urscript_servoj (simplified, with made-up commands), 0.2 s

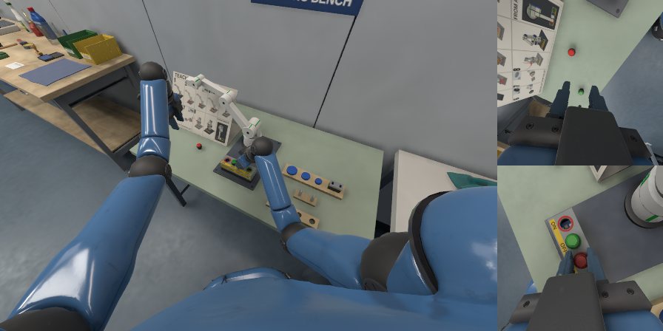R joints -10 18 105 12 -95 -21, 596 -73 868, 41 29 -86, 58 -82 0, 27. L joints -4 62 57 0 -109 -112, 750 173 1019, 17 -1 -99, -89 43 -16, 38. Torso joints 590. Base. Camera 103 -14 1507, 59 -11 -80, -19 -98 0
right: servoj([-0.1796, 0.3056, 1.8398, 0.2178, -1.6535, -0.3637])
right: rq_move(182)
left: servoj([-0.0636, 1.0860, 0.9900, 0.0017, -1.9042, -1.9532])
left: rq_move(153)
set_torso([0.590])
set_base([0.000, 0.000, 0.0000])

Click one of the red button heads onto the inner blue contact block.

right: servoj([-0.1797, 0.3051, 1.8238, 0.2180, -1.6420, -0.3664])
right: rq_move(255)
left: servoj([-0.0636, 1.0891, 0.9818, 0.0018, -1.9003, -1.9533])
set_base([0.000, 0.000, -0.0002])
